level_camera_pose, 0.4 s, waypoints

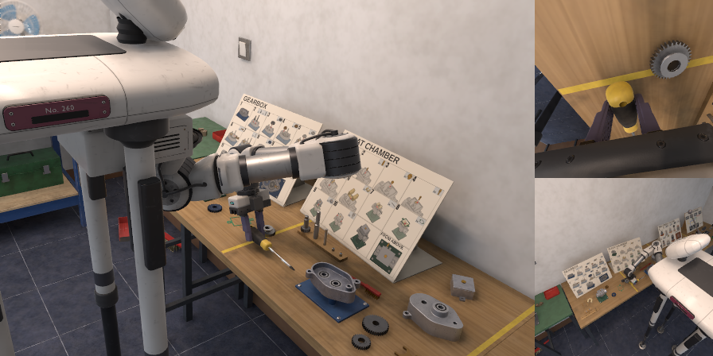R 5 716 1132, 20 94 -27, 80 0 60, 33. Base. Camera 753, 2 43 90, 100 -6 0
R501679533520594473580500560033 B500500500

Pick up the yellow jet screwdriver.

R495661539498593464560529574000
